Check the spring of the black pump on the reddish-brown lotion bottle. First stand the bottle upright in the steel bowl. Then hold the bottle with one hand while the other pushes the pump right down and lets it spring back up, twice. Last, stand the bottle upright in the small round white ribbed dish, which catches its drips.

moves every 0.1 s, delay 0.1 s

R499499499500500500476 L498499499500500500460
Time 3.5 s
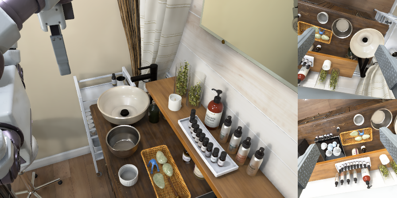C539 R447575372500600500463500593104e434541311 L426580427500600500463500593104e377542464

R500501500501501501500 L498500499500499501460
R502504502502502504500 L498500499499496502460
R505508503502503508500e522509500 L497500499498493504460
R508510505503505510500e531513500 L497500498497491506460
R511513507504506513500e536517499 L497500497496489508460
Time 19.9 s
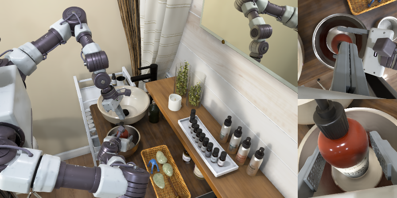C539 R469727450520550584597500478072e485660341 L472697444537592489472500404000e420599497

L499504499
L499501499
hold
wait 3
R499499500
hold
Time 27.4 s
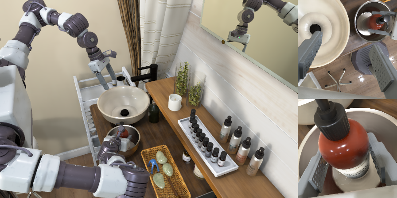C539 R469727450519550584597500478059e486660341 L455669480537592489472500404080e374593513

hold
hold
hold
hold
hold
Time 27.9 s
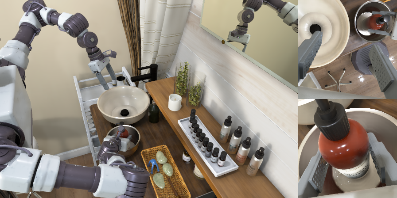C539 R469727450519550584597500478059e486660341 L455669480537592489472500404080e374593513

hold
hold
hold
hold
hold
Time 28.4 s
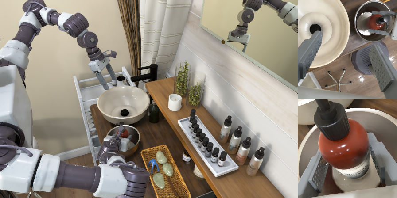C539 R469727450519550584597500478059e486660341 L455669480537592489472500404080e374593513

hold
hold
hold
hold
hold
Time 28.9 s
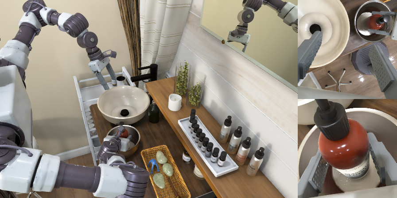C539 R469727450519550584597500478059e486660341 L455669480537592489472500404080e374593513

hold
hold
hold
hold
hold
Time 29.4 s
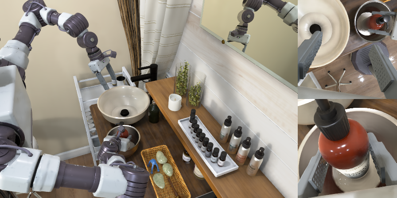C539 R469727450519550584597500478059e486660341 L455669480537592489472500404080e374593513

hold
hold
hold
hold
hold
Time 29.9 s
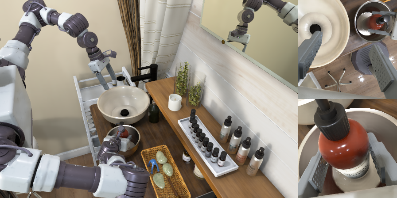C539 R469727450519550584597500478059e486660341 L455669480537592489472500404080e374593513

hold
hold
hold
hold
hold
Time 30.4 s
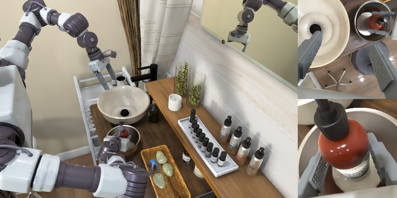C539 R469727450519550584597500478059e486660341 L455669480537592489472500404080e374593513

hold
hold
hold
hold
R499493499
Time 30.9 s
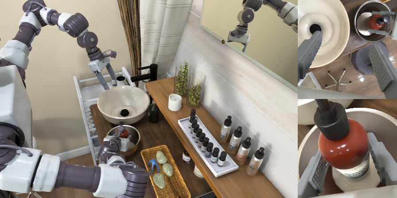C539 R469727450519550584597500478059e486660341 L455669480537592489472500404080e374593513

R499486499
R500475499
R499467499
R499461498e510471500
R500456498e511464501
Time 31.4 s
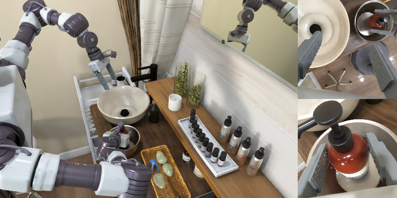C539 R469716450519550584597500478061e489651340 L455669480537592489472500404080e374593513

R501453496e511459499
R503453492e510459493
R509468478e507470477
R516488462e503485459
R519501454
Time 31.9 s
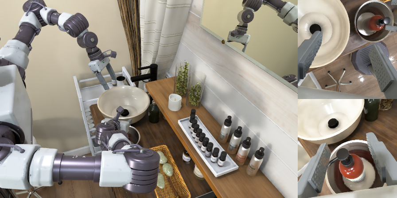C539 R472696444520550584597500478058e493635330 L455669480537592489472499404080e374593513

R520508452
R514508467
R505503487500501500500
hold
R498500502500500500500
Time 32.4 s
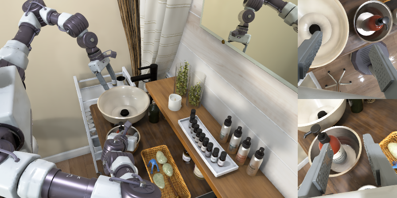C539 R479698428520550584597500477051e492636314 L455668479537592489472500404080e373593513

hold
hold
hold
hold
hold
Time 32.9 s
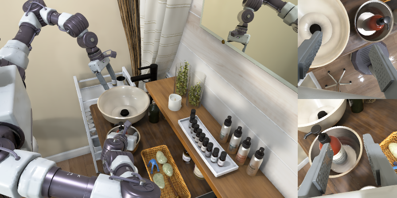C539 R479698428520550584597500477051e492637314 L455669480537592489472500404080e373593513

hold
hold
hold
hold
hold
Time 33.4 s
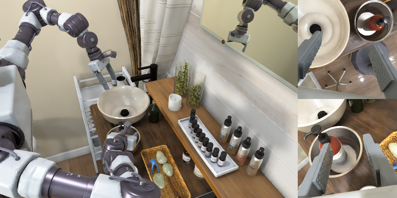C539 R479698428520550584597500477051e492637314 L455669480537592489472500404080e373593513

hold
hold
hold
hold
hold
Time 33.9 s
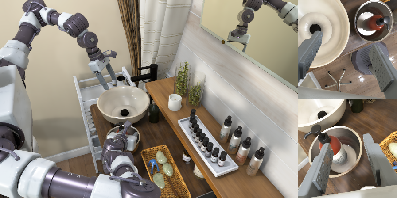C539 R479698428520550584597500477051e492637314 L455669480537592489472500404080e373593513

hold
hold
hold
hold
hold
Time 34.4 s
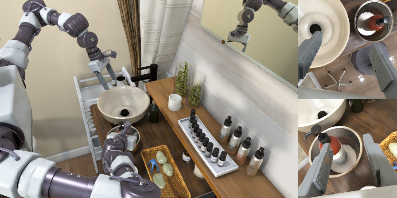C539 R479698428520550584597500477051e492637314 L455669480537592489472500404080e373593513

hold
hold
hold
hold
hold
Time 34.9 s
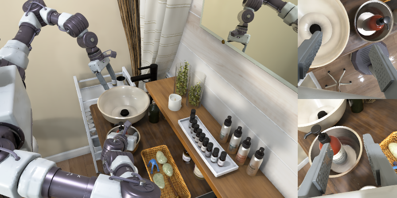C539 R479698428520550584597500477051e492637314 L455669480537592489472500404080e373593513

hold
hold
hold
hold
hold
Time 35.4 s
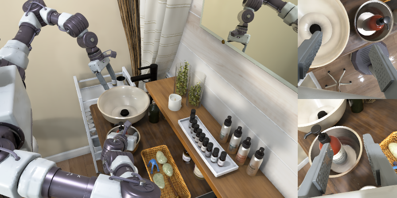C539 R479698428520550584597500477051e492637314 L455669480537592489472500404080e373593513

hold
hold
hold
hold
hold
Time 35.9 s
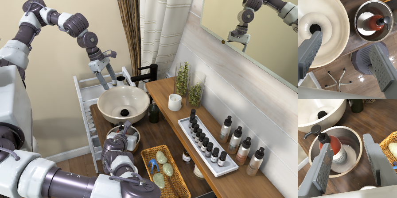C539 R479698428520550584597500477051e492637314 L455669480537592489472500404080e373593513

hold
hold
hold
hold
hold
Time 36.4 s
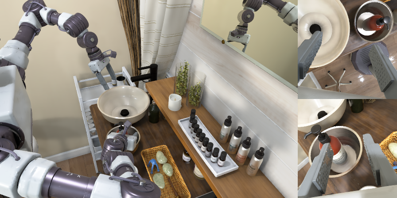C539 R479698428520550584597500477051e492637314 L455669480537592489472500404080e373593513

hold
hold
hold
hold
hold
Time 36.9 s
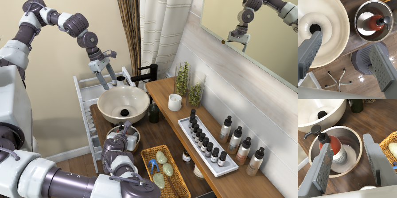C539 R479698428520550584597500477051e492637314 L455669480537592489472500404080e373593513

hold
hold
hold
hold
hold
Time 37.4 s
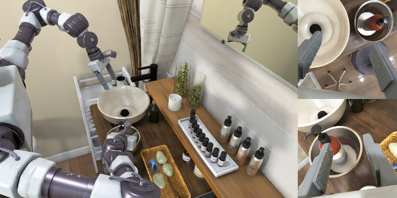C539 R479698428520550584597500477051e492637314 L455669480537592489472500404080e373593513

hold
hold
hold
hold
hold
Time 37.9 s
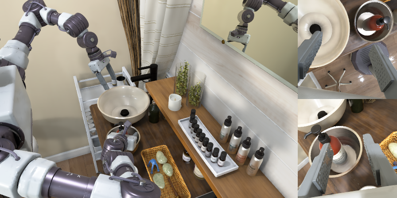C539 R479698428520550584597500477051e492637314 L455669480537592489472500404080e373593513

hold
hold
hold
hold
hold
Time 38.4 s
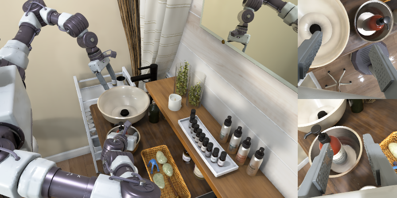C539 R479698428520550584597500477051e492637314 L455669480537592489472500404080e373593513

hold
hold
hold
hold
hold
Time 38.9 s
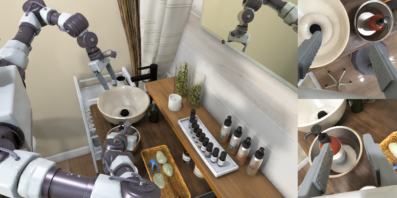C539 R479698428520550584597500477051e492637314 L455669480537592489472500404080e373593513

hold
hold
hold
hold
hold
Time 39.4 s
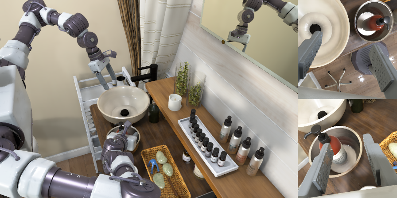C539 R479698428520550584597500477051e492637314 L455669480537592489472500404080e373593513

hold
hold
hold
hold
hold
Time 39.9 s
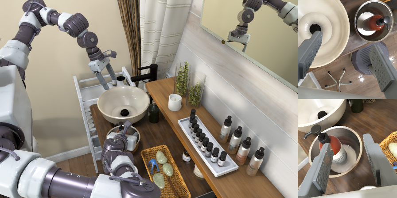C539 R479698428520550584597500477051e492637314 L455669480537592489472500404080e373593513

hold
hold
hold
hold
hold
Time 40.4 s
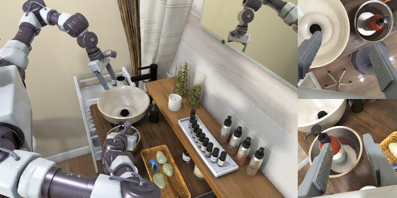C539 R479698428520550584597500477051e492637314 L455669480537592489472500404080e373593513

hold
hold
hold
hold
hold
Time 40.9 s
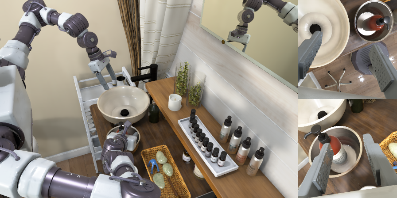C539 R479698428520550584597500477051e492637314 L455669480537592489472500404080e373593513

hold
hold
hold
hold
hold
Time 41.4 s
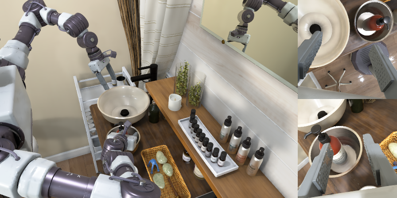C539 R479698428520550584597500477051e492637314 L455669480537592489472500404080e373593513

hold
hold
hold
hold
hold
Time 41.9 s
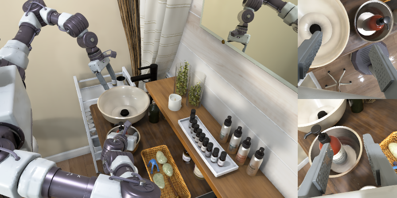C539 R479698428520550584597500477051e492637314 L455669480537592489472500404080e373593513

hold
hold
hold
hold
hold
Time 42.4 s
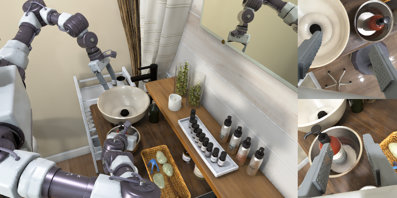C539 R479698428520550584597500477051e492637314 L455669480537592489472500404080e373593513

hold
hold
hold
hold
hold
